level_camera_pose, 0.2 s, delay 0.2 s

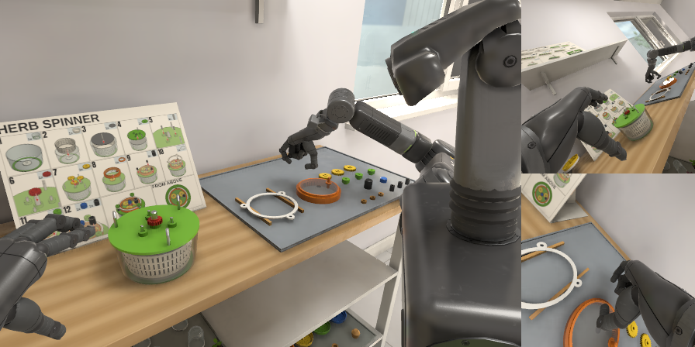R 117 380 911, 0 100 -1, -78 0 63, 30, tips 16 16 107, 16 78 107, 7 44 74, -10 40 66, -21 39 60. L -225 286 323, 12 64 76, -10 76 -64, 96, tips 15 12 123, 21 -106 124, 4 -106 125, -13 -107 122, -28 -104 102. Base. Camera 467, 1 40 92, 100 -2 0
R529595478500600499422500563030t500500500i500500500m500500500r500500500l500500500 L444572331512564576490576436096t500500500i500500500m500500500r500500500l500500500 B500500500

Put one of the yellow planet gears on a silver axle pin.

R547601497500600500426500567029t500499501 L444571331512564576490577437096
